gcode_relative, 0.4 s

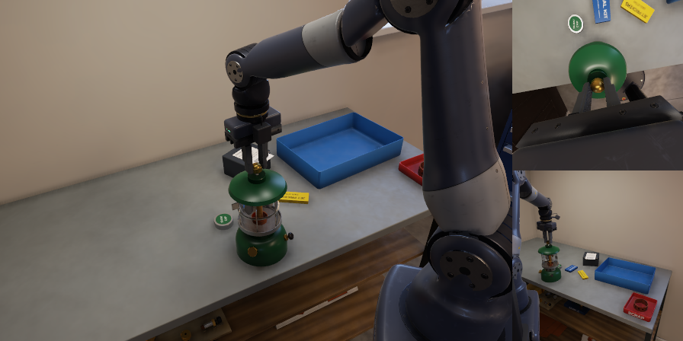R 462 -181 261, 0 -1 -100, -65 -76 1, 25. Base. Camera 232 449 710, 28 -77 -57, -95 -31 -6

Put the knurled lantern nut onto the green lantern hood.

G91 G1 X-0.2 Y-0.3 Z-2.5 A0.0 B0.0 C0.0 S18.3
